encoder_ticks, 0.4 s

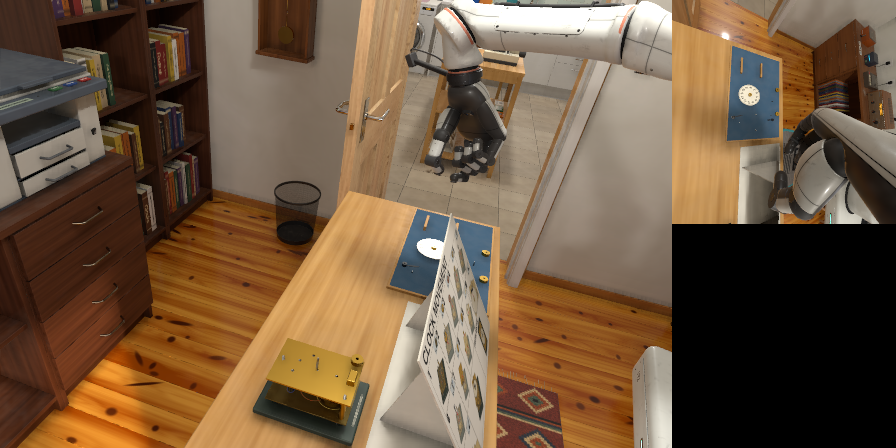R joints 19 34 65 -48 120 55, 609 -184 1125, 0 52 -85, -49 -74 -45, 19, tips 24 38 155, 24 95 156, 9 61 105, -14 57 94, -30 56 84. Torso joints 572. Base. Camera 445 685 1537, 35 -77 -54, -87 -47 10
2264,2434,2789,1500,3410,2676,19,24,38,155,24,95,156,9,61,105,-14,57,94,-30,56,84,572,0,0,2048

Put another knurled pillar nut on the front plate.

2335,2407,2859,1466,3299,2583,18,24,38,155,24,95,156,9,62,105,-14,57,94,-30,55,84,572,0,0,2048
